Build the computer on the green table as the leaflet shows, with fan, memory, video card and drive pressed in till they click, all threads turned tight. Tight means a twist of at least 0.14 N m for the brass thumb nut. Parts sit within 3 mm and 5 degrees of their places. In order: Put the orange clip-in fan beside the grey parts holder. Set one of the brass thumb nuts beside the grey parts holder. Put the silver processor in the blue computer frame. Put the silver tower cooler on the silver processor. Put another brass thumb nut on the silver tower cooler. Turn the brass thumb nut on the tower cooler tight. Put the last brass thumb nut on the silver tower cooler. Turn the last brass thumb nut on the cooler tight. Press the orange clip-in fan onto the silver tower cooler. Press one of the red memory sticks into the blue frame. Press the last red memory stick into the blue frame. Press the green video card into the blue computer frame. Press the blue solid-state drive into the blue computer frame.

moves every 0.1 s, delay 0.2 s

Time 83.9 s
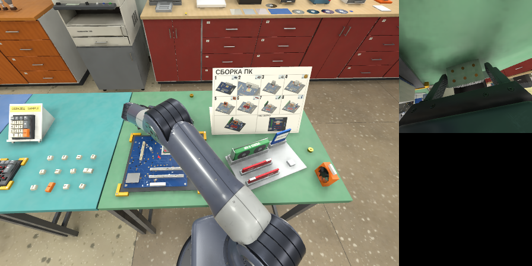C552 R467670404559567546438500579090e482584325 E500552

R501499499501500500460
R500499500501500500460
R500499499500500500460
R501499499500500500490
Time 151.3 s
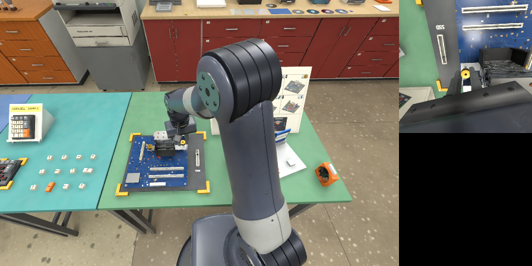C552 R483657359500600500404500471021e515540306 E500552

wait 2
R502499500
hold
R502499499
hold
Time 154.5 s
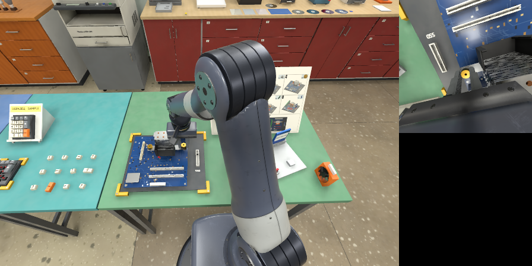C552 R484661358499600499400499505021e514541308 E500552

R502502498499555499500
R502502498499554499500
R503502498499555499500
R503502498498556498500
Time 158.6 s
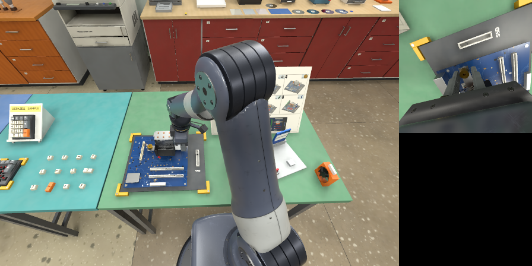C552 R484662358499600499511499401029e514541308 E500552

R501499499500445501500
R501499499500445501500
R501499499500446501500
R501500499500445501500
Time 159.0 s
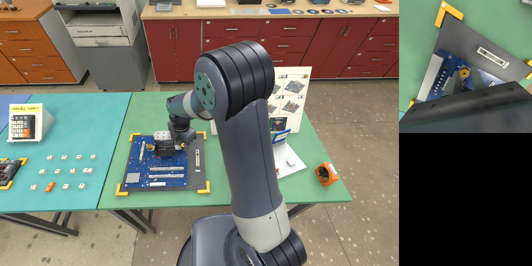C552 R484662358500600499581500442029e514541308 E500552

R501499500500445501500
R501499500500445501500
R501499500500445501500
R501500499501446501500
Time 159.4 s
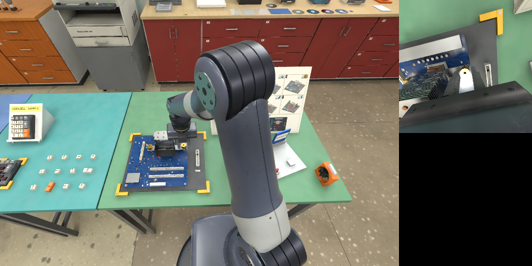C552 R484662358500600499598501521029e514541308 E500552

R501500499501445501500
R501499499500445500500
R501499500500445500500
R500499500500446501500
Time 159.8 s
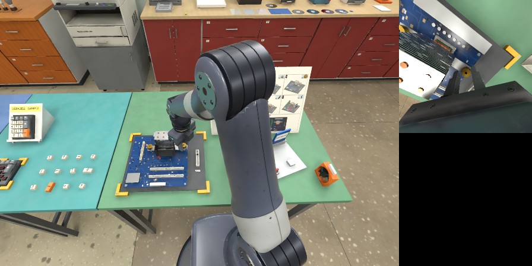C552 R484662358499600499550501586029e514541308 E500552

R501499499500446501500
R501499499500445501500
R501499499501445501500
R501500500501446501500
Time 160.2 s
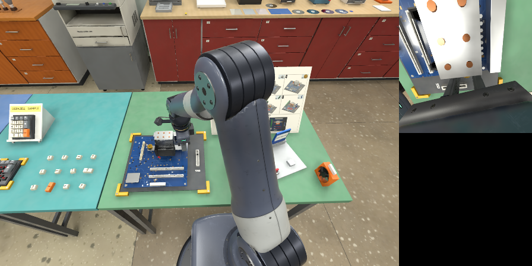C552 R484662358500600499470501595029e514541308 E500552

R501500500500446501500
R501499500500445501500
R501499499500446501500
R501499499500449501500
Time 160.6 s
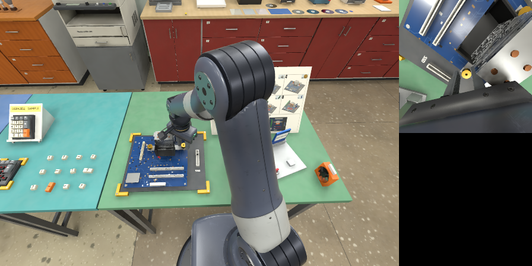C552 R484662358500600499409500541029e514541308 E500552

R501499499501466501500
R501499499501487500500
hold
R500500500500500500471
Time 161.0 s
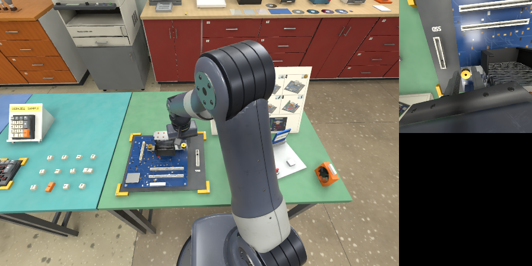C552 R484662358499600499404499473029e514541308 E500552

hold
hold
hold
R501499499500503500500
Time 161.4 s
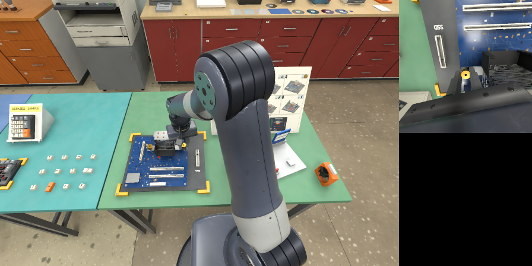C552 R484662358500600499404500471020e514541308 E500552

R501499499500521500500
R501499499500542500500
R501499499500553500500
R501499499500555499500
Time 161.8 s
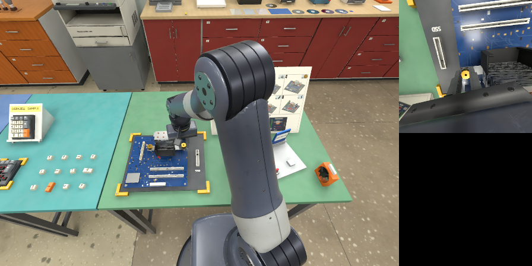C552 R484662358500600499401500484019e514541308 E500552

R502499499499554499500
R502499499499554499500
R503499499499555499500
R503499498499555499500
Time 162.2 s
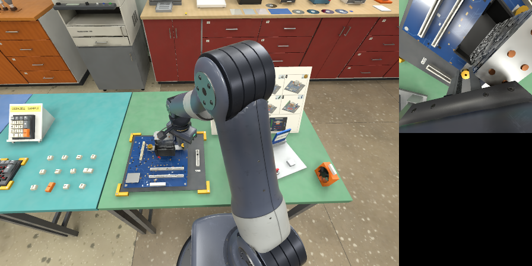C552 R484662358499600499421500561019e514541308 E500552

R503499498499554498500
R504499497499554498500
R504499497498554499500
R504499496498555499500
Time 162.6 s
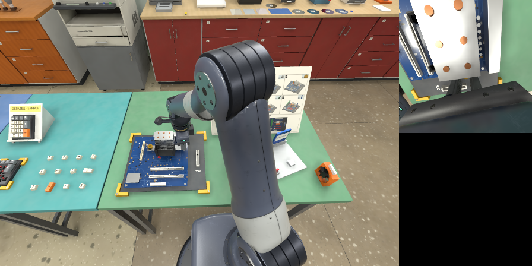C552 R484662358499600500492500600019e514541308 E500552

R504499496498555499500
R503499495498554499500
R503499495498555499500
R503499495498555499500
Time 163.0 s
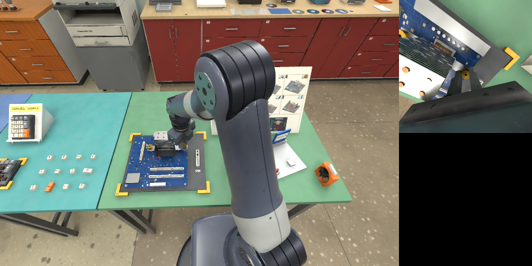C552 R484662359499600501576500565019e514541307 E500552

R502499495497554499500
R502499494497554499500
R501499494498555500500
R501499495498555500500
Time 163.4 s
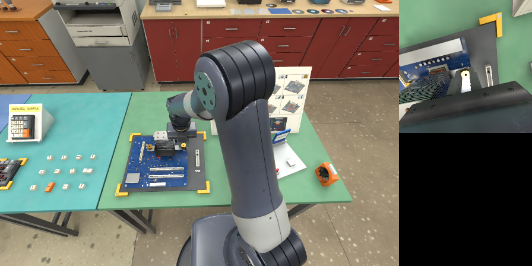C552 R484662359499600500600501499019e514541308 E500552

R500499495498554500500
R500499495498555500500
R500499495499555500500
R499499496499555499500
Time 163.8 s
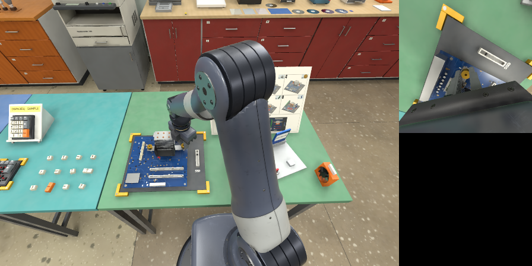C552 R484662359499600500558500418019e514541308 E500552

R499499496498555500500
R499499497499554500500
R499499497499554500500
R499499498499552500500
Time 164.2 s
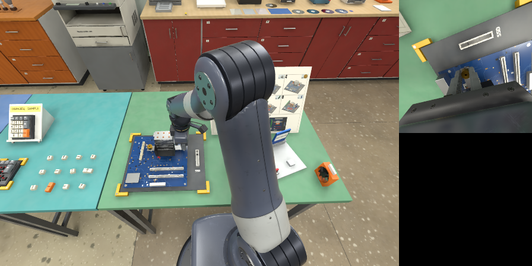C552 R484662358500600500488500401019e514541308 E500552

R499499498499534500500
R499499498499513500500
hold
hold
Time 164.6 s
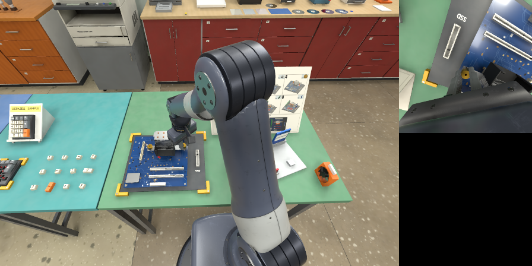C552 R484662358500600499427500432019e514541308 E500552

hold
hold
R500499499500499501510
hold
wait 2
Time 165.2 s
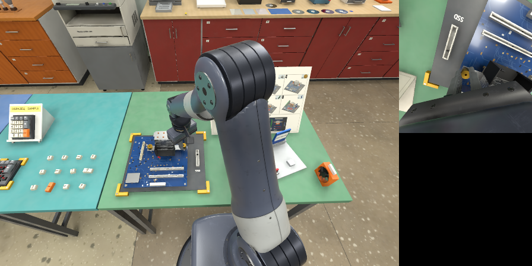C552 R484662358500600499425499434019e514541308 E500552

hold
hold
hold
hold
R501499499500489500500
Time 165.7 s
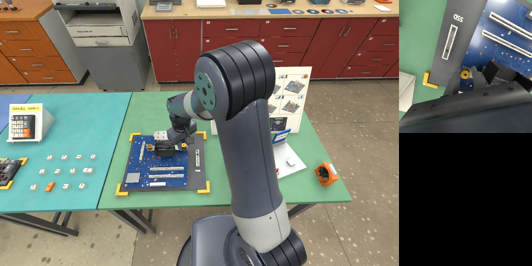C552 R484662358499600499426499433029e514541308 E500552

R501499499500468500500
R500500499500452500500
R500500500500446501500
R501499500500446501500
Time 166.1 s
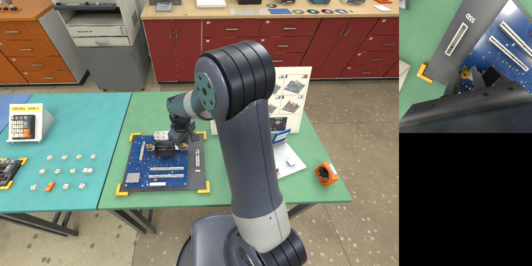C552 R484662358500600499451499413029e514541308 E500552

R502499499500446501500
R501499499500445501500
R501499499500445501500
R501500499500445501500
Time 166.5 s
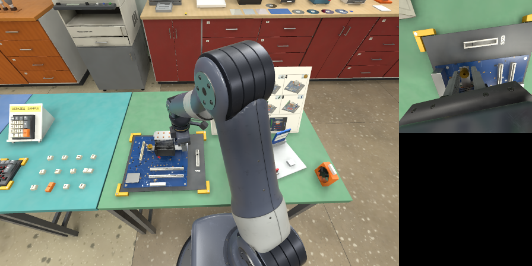C552 R484662358500600499531499405029e514541308 E500552

R501500500500445501500
R501499500500446501500
R501499499500445501500
R501499499501445501500
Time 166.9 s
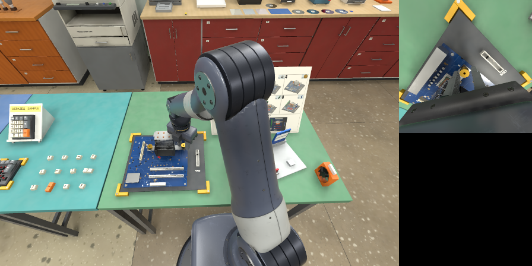C552 R484662358500600499595500469029e514541308 E500552

R501499499501446501500
R501499500500446500500
R500500500500446500500
R500500499500446501500
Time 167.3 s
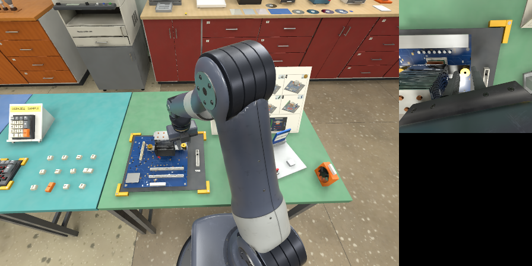C552 R484662358500600499586501550029e514541308 E500552

R501499499500445501500
R501499500500445501500
R501499500500445501500
R501500499500445501500
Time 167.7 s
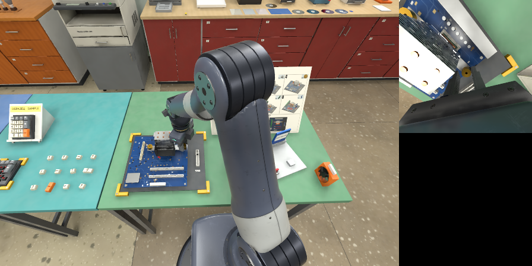C552 R484662358500600499531501595029e514541308 E500552

R501499499501446501500
R501499499501445501500
R501499500500445501500
R501500500500446500500
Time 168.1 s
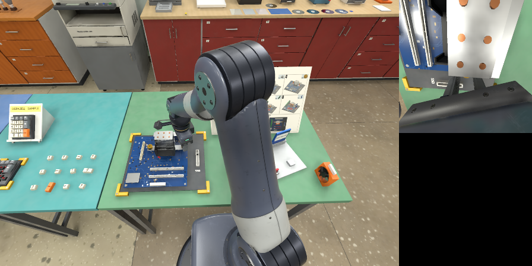C552 R484662358500600499450501587029e514541308 E500552

R501500499501445501500
R501499499500445501500
R501499500500446501500
R501499500500457501500
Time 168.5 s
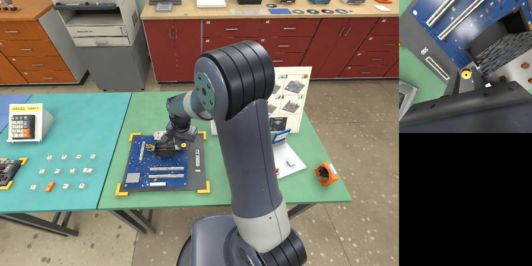C552 R484662358500600499402500521029e514541308 E500552

R501499499500478500500
hold
hold
R501500499500500501471
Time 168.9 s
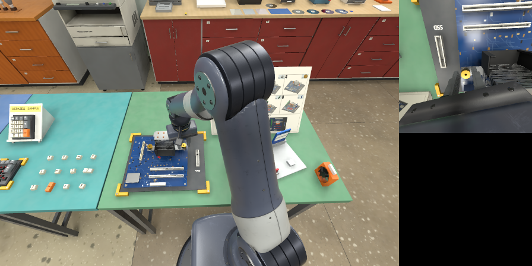C552 R484662358500600499404500471029e514541308 E500552

hold
hold
hold
R500499500500511500500
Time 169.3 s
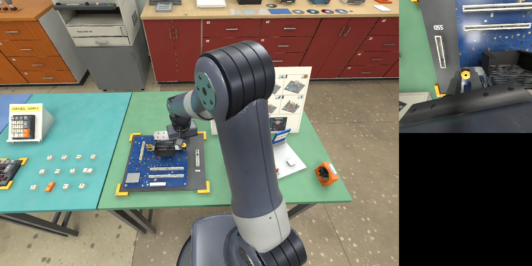C552 R484662358499600499404499471021e514541308 E500552

R500499500500532499500
R501499500500549499500
R501499500500554499500
R502499500500554499500
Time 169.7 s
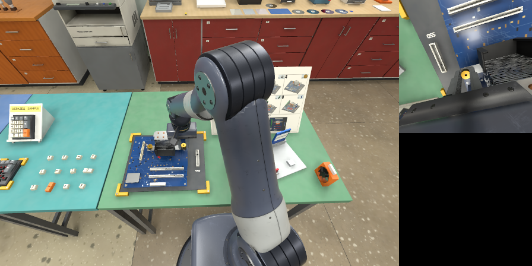C552 R484662358499600498400499503021e514542308 E500552

R502499500500555498500
R503499499500554498500
R503499499499555498500
R504499498499555498500
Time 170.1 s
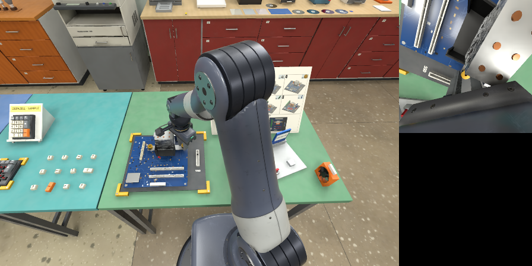C552 R484662358499600499435500576021e514541308 E500552

R504499498499554498500
R504499497499555498500
R504499497498554499500
R504499496498555499500
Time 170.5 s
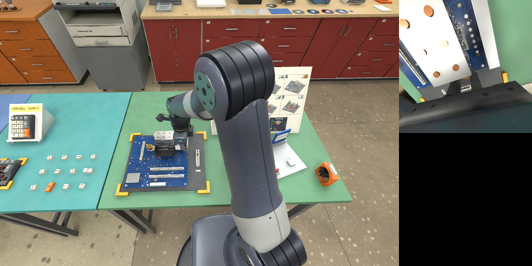C552 R484662358499600500513500599021e514541308 E500552

R504499496498554499500
R504499495498555499500
R503499495498555499500
R503499494497555499500
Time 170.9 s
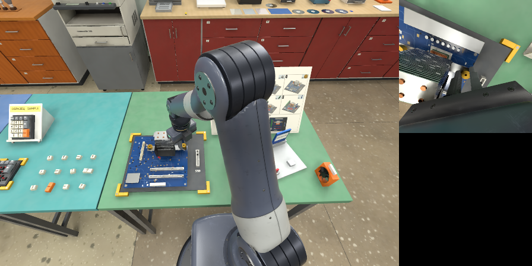C552 R484662359499600501588501548021e514541308 E500552

R502499494497554499500
R502499494498554499500
R501499494498555500500
R501499494498555500500
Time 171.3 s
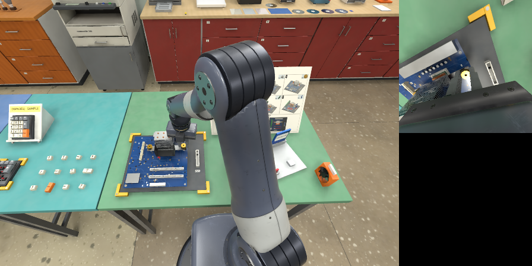C552 R484662359500600500597500478021e514542308 E500552

R500499495498554500500
R500499495498554500500
R499499495498555500500
R499499496498555500500
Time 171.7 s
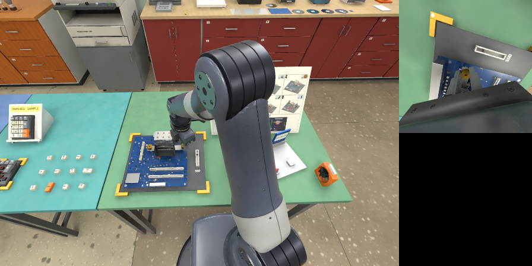C552 R484662359500600500549500413021e514541308 E500552

R499499496499554500500
R499499497499554500500
R499499497499554500500
R499499498499544500500
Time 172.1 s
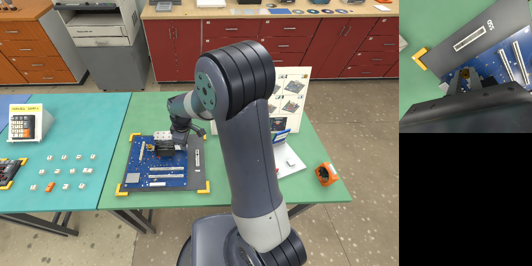C552 R484662358500600500468500405021e514541308 E500552

R499499498499522500500
hold
hold
R499499499500500500510
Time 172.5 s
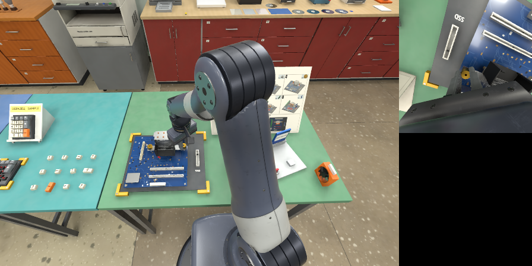C552 R484662358500600499425500433021e514541308 E500552

R499499499500500500508
hold
hold
R501499499499497501500
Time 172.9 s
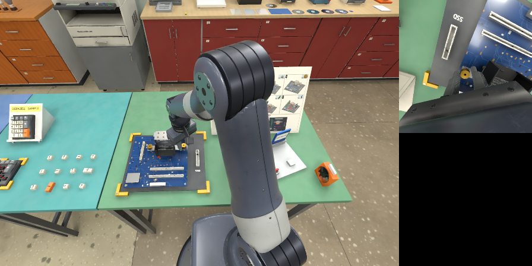C552 R484662358500600500425500434029e514541308 E500552

R501499499500479501500
R501500500500457501500
R501500499500447500500
R501499499500446501500
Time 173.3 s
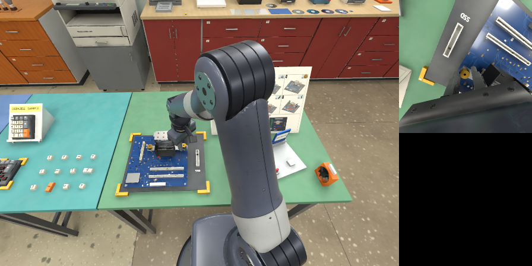C552 R484662358499600499451499413029e514542308 E500552

R501499499500445501500
R502499500501446501500
R501499500500446501500
R501499499500446501500
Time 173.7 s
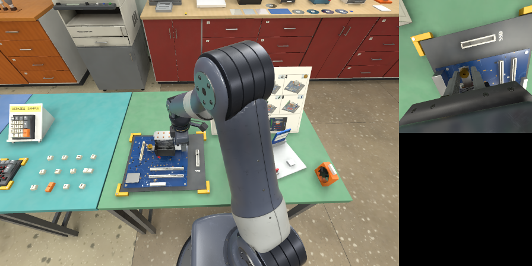C552 R484662358500600499522499402029e514542308 E500552

R501500499500445501500
R501500499500446501500
R501499500500445501500
R501499500501445501500
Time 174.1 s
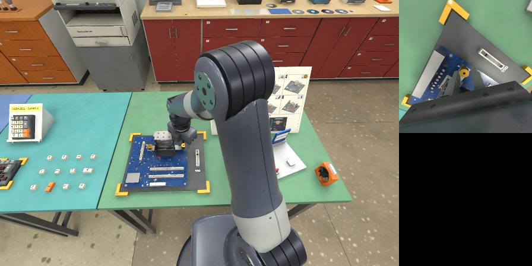C552 R484662358500600499587500450029e514541308 E500552

R501499500501446501500
R500499499500445500500
R500499499500445500500
R501500499500446501500
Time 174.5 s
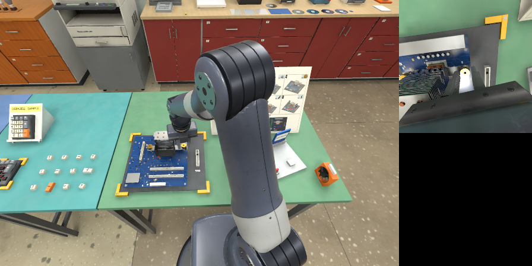C552 R484662358500600499595501531029e514541308 E500552

R501500499500445501500
R501499500500445501500
R501499500500446501500
R501499499500445501500
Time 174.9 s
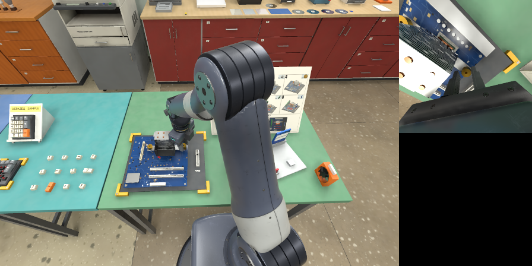C552 R484662358500600499541501591029e514542308 E500552

R501500499501445501500
R501500499501446501500
R501499500500446501500
R501499500500445501500
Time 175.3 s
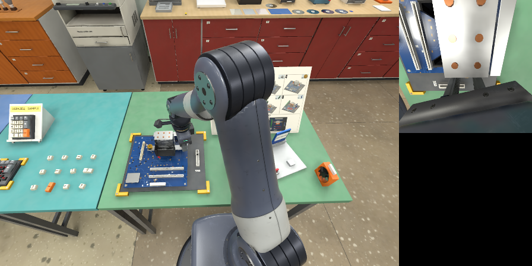C552 R484662358500600499460501591029e514542308 E500552

R501499500501446501500
R501499499501446501500
R501499499500446500500
R501500499500448500500
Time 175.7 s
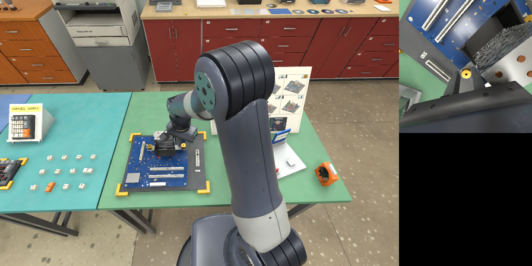C552 R484662358499600499405500531029e514541308 E500552

R501500500500466501500
R501499499500488501500
hold
R500499499500500500471
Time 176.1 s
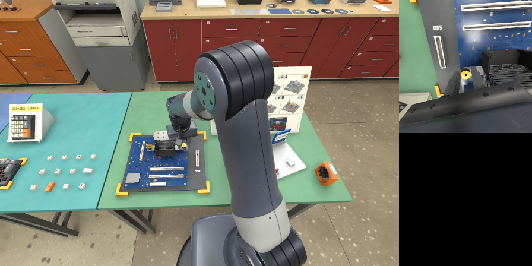C552 R484662358500600499404499471029e514542308 E500552

hold
R501500500
hold
R500500500500503500500
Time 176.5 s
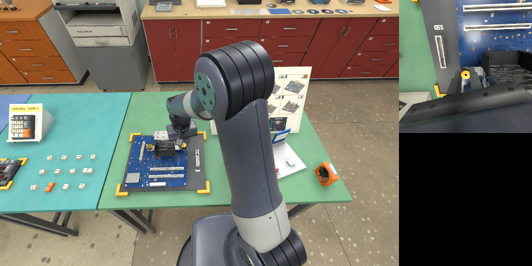C552 R484662358500600499405499470020e513542308 E500552

R500500500500521500500
R500500500500543500500
R501500500500553499500
R501500500500554499500
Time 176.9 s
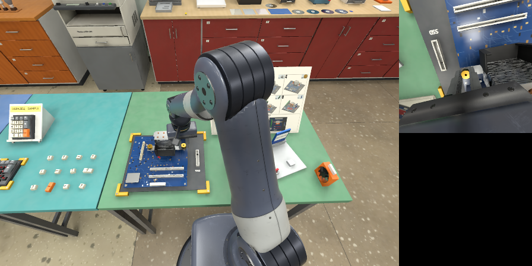C552 R484662358500600499400499493019e514542308 E500552

R502500500500554499500
R502500499500554498500
R503500499499554498500
R503500499499555499500
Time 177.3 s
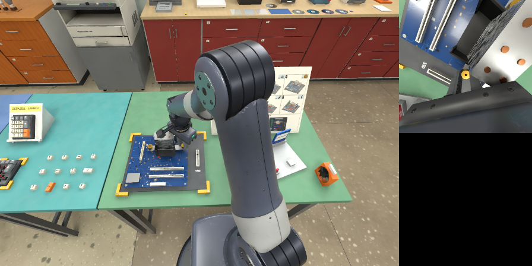C552 R484662358499600499427500569019e514541308 E500552

R504500498499555499500
R504500498499554498500
R504500497498554498500
R504500496498555499500
